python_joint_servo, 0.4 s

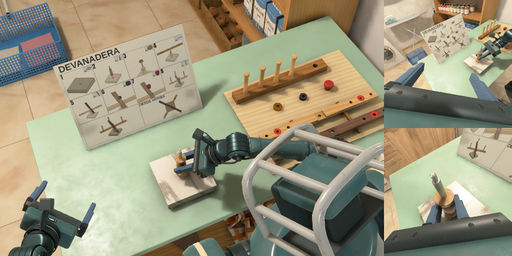R joints 50 14 -65 101 -138 55 11, 470 131 85, 38 71 -59, 89 -46 1, 29. L joints -8 60 63 116 103 -91 140, 359 439 335, 76 -44 -48, -63 -69 -36, 110. Torso joints 346. Base. Camera -190 323 1291, 53 -19 -83, -39 -92 -4
right.servo_j([0.865, 0.250, -1.130, 1.769, -2.400, 0.954, 0.198])
right.gripper.move(0.029)
left.servo_j([-0.142, 1.052, 1.108, 2.032, 1.800, -1.585, 2.440])
left.gripper.move(0.110)
torso.move(0.346)
base.move(0.000, 0.000, 0.000)

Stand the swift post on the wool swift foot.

right.servo_j([0.847, 0.254, -1.138, 1.759, -2.412, 0.931, 0.189])
right.gripper.move(0.000)
